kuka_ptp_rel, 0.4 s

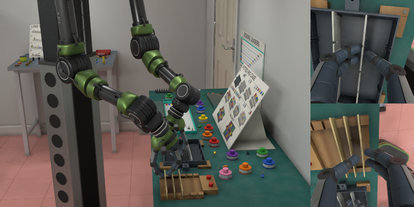R joints 12 -3 83 33 -54 124, 488 -259 63, 0 0 -100, -86 -51 0, 10, tips 0 -14 145, 12 12 146, -12 13 146. L joints -29 9 64 35 -85 49, 423 -41 29, 18 -11 -98, -85 -52 -9, 6, tips 0 12 145, 12 -11 147, -12 -11 147. Torso joints 814. Base. Camera 1071 -1347 721, -47 83 -32, 87 48 -3

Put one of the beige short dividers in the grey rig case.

R: PTP_REL {A1 0.05, A2 0.15, A3 -0.80, A4 0.28, A5 0.52, A6 -0.48}
R: GRIP(10.4)
L: PTP_REL {A1 0.16, A2 -0.82, A3 2.21, A4 -0.01, A5 -1.02, A6 1.09}
L: GRIP(13.0)
